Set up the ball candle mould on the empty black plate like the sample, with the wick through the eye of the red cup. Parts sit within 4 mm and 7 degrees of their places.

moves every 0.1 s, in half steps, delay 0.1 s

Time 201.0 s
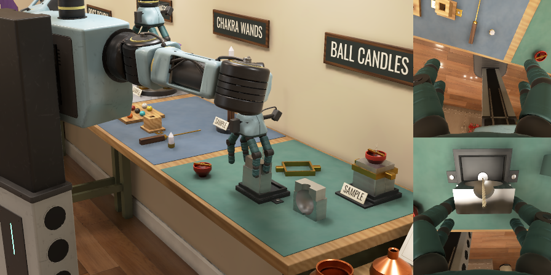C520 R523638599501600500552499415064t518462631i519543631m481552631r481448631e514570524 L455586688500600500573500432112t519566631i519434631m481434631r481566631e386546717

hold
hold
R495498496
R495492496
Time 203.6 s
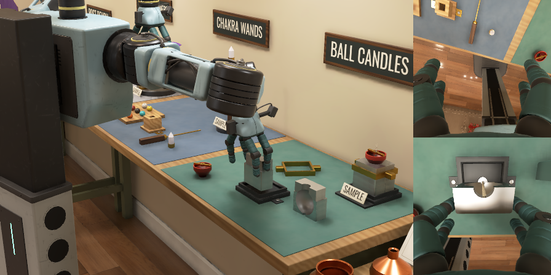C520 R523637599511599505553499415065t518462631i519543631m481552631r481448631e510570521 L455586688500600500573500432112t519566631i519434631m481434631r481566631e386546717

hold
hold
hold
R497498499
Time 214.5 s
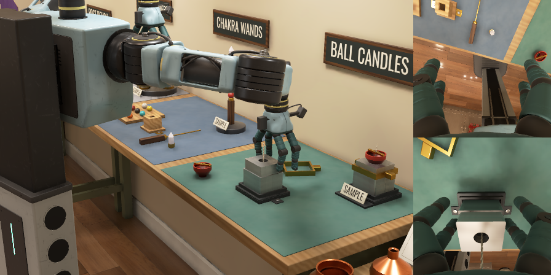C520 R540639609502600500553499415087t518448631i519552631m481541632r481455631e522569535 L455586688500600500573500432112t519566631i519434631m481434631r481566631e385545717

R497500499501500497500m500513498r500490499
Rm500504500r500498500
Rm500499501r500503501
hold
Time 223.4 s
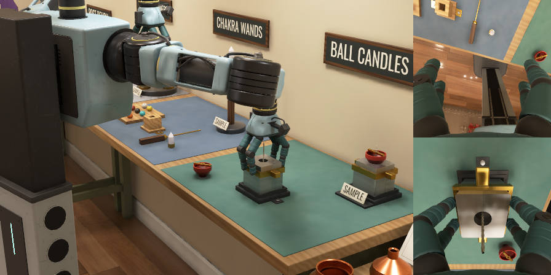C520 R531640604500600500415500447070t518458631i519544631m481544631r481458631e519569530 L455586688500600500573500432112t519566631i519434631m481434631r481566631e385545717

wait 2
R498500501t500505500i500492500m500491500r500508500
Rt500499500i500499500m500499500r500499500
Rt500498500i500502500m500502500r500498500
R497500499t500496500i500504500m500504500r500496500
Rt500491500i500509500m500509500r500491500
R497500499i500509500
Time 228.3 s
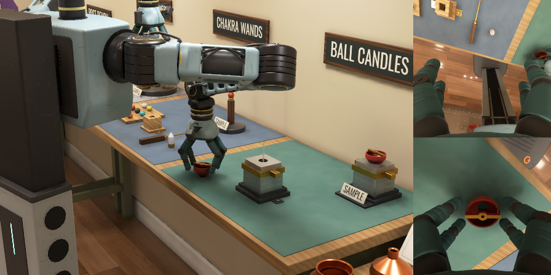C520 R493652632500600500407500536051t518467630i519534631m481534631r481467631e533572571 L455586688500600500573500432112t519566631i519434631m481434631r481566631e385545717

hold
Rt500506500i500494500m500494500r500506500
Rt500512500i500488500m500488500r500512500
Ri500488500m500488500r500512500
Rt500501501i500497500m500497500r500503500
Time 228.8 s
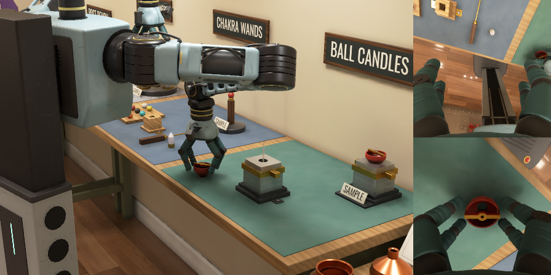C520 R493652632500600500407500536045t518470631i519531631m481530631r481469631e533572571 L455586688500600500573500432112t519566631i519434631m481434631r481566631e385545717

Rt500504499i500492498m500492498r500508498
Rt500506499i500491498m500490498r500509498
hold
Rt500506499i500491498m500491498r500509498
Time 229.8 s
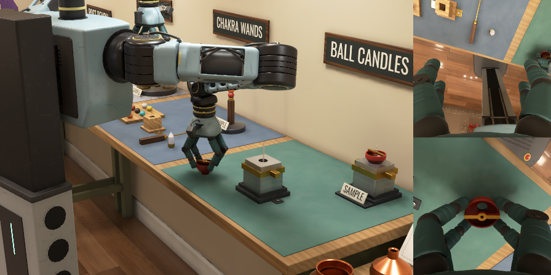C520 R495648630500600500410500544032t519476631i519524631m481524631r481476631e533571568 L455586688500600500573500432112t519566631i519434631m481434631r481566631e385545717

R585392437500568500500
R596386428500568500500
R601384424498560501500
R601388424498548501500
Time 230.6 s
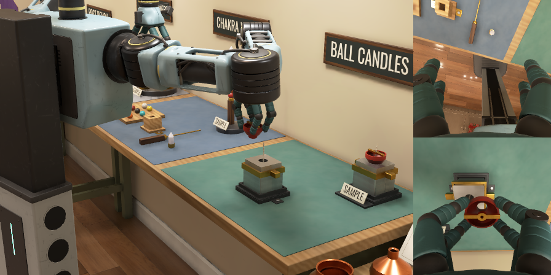C520 R528615606499600501447499585032t519476631i519524631m481524631r481476631e519567530 L455586688500600500573500432112t519566631i519434631m481434631r481566631e385545717

R523504481
R509508492
hold
hold
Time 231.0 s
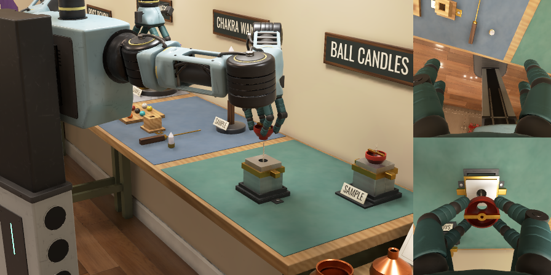C520 R531616604499600500447500585032t519476631i519524631m481524631r481476631e518567528 L455586688500600500573500432112t519566631i519434631m481434631r481566631e385545717

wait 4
R496498500
hold
hold
hold
R497502499
R497506499499500498500
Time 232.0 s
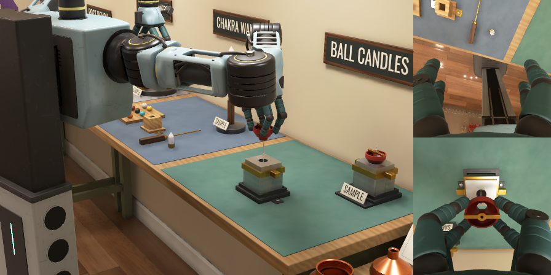C520 R531616604500600500447500585032t519476631i519524631m481524631r481476631e518567529 L455586688500600500573500432112t519566631i519434631m481434631r481566631e385545717

R498514497
R498520497
R499526498
R497528499
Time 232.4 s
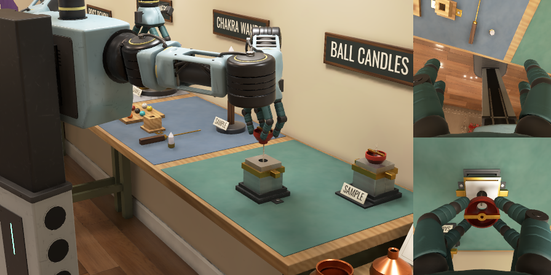C520 R531619604500600499447501585032t519476631i519524631m481524631r481476631e518568528 L455586688500600500573500432112t519566631i519434631m481434631r481566631e385545717

R497530499
R497530499
R497530499
R497530499
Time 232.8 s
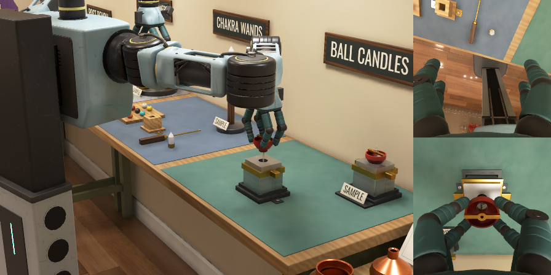C520 R531624604500600499447501585032t519476631i519524631m481524631r481476631e518568528 L455586688500600500573500432112t519566631i519434631m481434631r481566631e385545717

R497528499
R497524499
R497520499
R497516499
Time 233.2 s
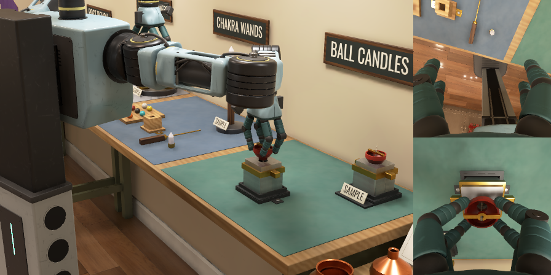C520 R531629604500600499447501585032t519476631i519524631m481524631r481476631e518568528 L455586688500600500573500432112t519566631i519434631m481434631r481566631e385545717

R497514499
R497510499
R497506499
hold
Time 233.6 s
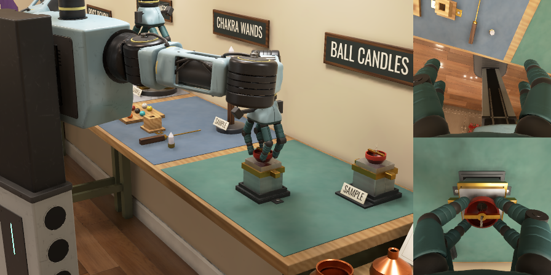C520 R531632604500600500447501585032t519476631i519524631m481524631r481476631e518569529 L455586688500600500573500432112t519566631i519434631m481434631r481566631e385545717

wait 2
Rt500502499i500496499m500495499r500504499
Rt500500499i500501500m500499500r500501500
Rt500498500i500502500m500502500r500498500
Rt500496500i500504500m500504500r500496500
Rt500489501i500510500m500511500r500489500
Rt500489501i500511500m500513500r500488500
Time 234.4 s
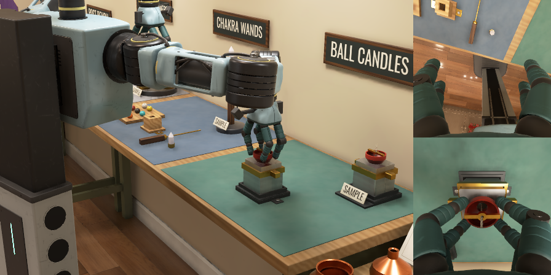C520 R531632604500600500447500585038t519473630i519527631m481527631r481473631e518569529 L455586688500600500573500432112t519566631i519434631m481434631r481566631e385545717

Rt500493500i500508500m500509500r500491500
Rt500498500m500504500r500496500
Ri500501500
hold
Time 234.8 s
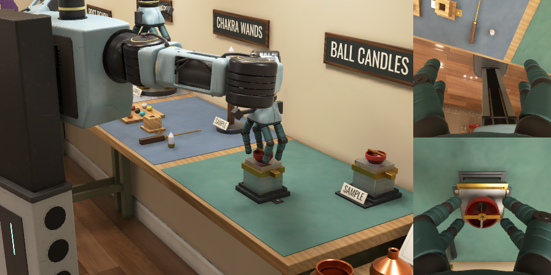C520 R531632604500600500447501585055t519464631i519536631m481536631r481464631e518569529 L455586688500600500573500432112t519566631i519434631m481434631r481566631e385545717

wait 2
R497484499
R497468499
R498444501
R497428499
R498416501
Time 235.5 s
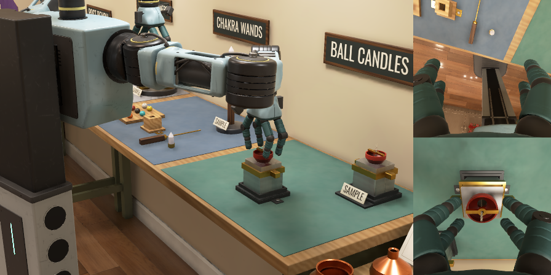C520 R531626604500600500447500585055t519464631i519536631m481536631r481464631e518568528 L455586688500600500573500432112t519566631i519434631m481434631r481566631e385545717

R497414499
R497426499
R497444499
R498466501
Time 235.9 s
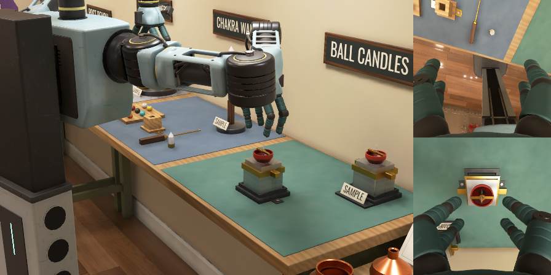C520 R531613604500600500447500585055t519464631i519536631m481536631r481464631e518567529 L455586688500600500573500432112t519566631i519434631m481434631r481566631e385545717

hold
hold
hold
hold
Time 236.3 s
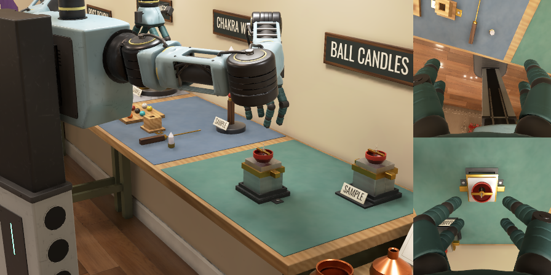C520 R531609604500600500447501585055t519464631i519536631m481536631r481464631e519566529 L455586688500600500573500432112t519566631i519434631m481434631r481566631e385545717

hold
hold
hold
hold
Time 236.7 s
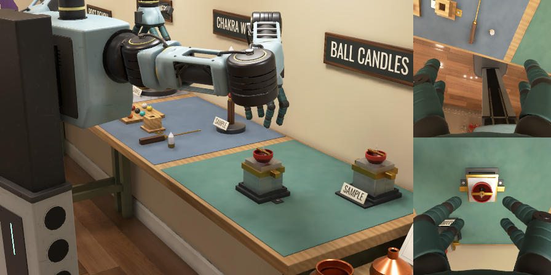C520 R531609604500600500447501585055t519464631i519536631m481536631r481464631e519566529 L455586688500600500573500432112t519566631i519434631m481434631r481566631e385545717

hold
hold
hold
hold
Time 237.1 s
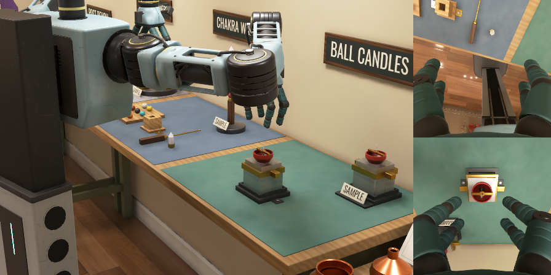C520 R531609604500600500447501585055t519464631i519536631m481536631r481464631e519566529 L455586688500600500573500432112t519566631i519434631m481434631r481566631e385545717

done
